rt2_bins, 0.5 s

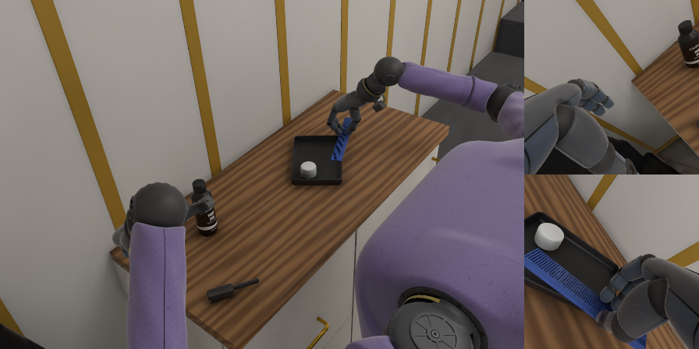R 589 -332 69, 4 -2 -100, 92 38 3, 11, tips 17 27 105, 26 53 106, 7 53 106. L 503 360 225, 0 0 -100, -100 0 0, 83, tips 17 11 104, 26 -92 107, 7 -92 107. Camera -34 627 822, 55 -56 -62, -75 -65 -8

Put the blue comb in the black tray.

0 139 172 117 126 128 173 255 129 131 125 128 126 126 128 126 127 128 128 128 128 128 128 0 128 128 128 128 128 128 128 128 128
